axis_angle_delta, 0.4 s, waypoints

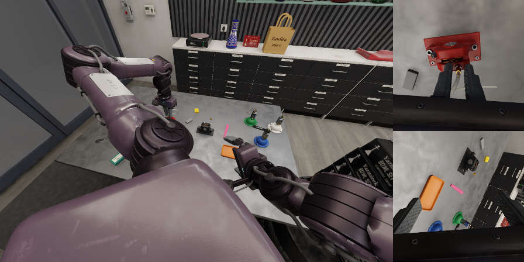R 285 246 216, 12 76 -64, -12 65 75, 110. L 151 688 77, -1 0 -100, -67 74 0, 17. Base. Head 68 49. Camera 82 77 604, 25 61 -75, 93 -38 0

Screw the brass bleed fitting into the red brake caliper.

right position: 0.0 0.0 0.0
left position: 0.0 0.0 0.0; rotation: 0.96 -0.27 0.03 0.1; gripper: 0.0
base: 0.0 0.0 -0.1
